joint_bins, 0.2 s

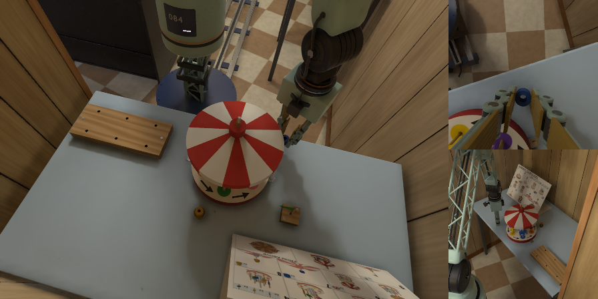R joints -44 48 115 0 17 70, 531 482 64, 1 0 -100, 44 90 1, 27. Torso joints 150. Camera 994 367 733, -48 -8 -88, -25 97 5

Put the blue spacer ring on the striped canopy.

128 114 128 128 142 128 24 128
